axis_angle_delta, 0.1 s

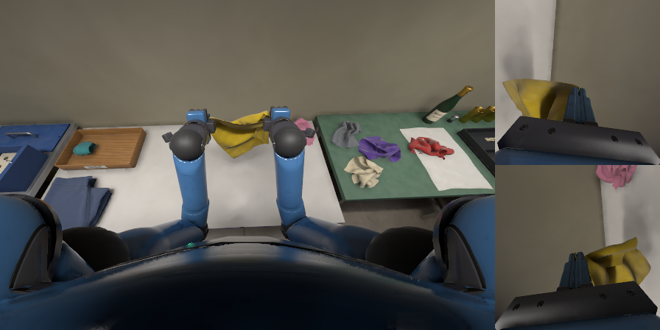R 535 -91 448, 88 3 -47, -46 -1 -89, 3. L 527 146 444, 88 3 -47, 47 3 88, 2. Base. Head 0 60. Camera 97 0 861, 50 0 -87, 0 -100 0

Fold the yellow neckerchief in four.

right position: -0.1 0.0 -0.1; rotation: -0.54 0.02 -0.84 0.2; gripper: 0.5
left position: 0.0 0.0 0.2; rotation: 0.71 0.02 -0.71 0.7; gripper: 0.0
base: 0.0 0.0 0.0
